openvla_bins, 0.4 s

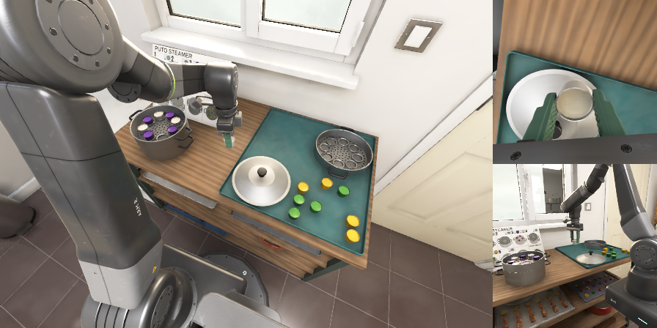R -58 -85 676, 1 59 81, 7 -80 59, 38. Base. Camera 1446, 0 -59 -81

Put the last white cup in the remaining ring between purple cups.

56 108 138 127 111 103 77 128 128 128
